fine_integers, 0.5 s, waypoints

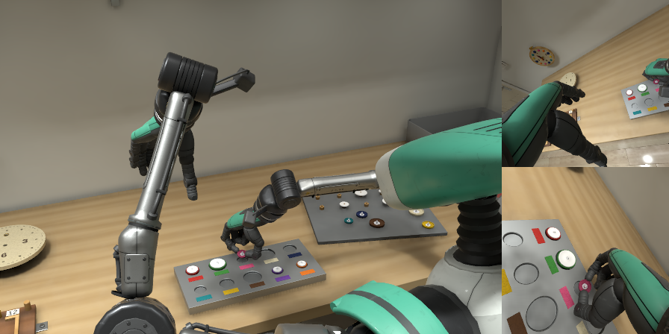R 602 75 867, 0 1 -100, 94 34 0, 8, tips 17 30 106, 18 62 107, 7 44 68, -10 41 60, -21 40 55. L 467 285 1185, 0 0 -100, -100 0 0, 96, tips 15 12 123, 21 -106 124, 4 -106 125, -13 -107 122, -28 -104 102. Base. Camera -242 613 1578, 75 -50 -44, -57 -82 -3
60245,7466,86708,-18063,-25619,-80,803,1739,2976,10585,1792,6197,10712,668,4361,6764,-960,4117,6002,-2117,4022,5457,46728,28459,118513,-22216,22210,-20,9600,1503,1201,12308,2109,-10567,12423,399,-10620,12530,-1254,-10691,12154,-2814,-10437,10222,0,0,0

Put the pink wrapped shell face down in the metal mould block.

60213,7406,85529,-18030,-25639,-59,620,1737,3009,10544,1776,6064,10719,665,4363,6791,-970,4085,6007,-2084,4022,5458,46727,28451,118512,-22216,22210,-17,9600,1503,1201,12308,2109,-10566,12423,399,-10620,12530,-1254,-10691,12154,-2814,-10437,10222,2,-3,2
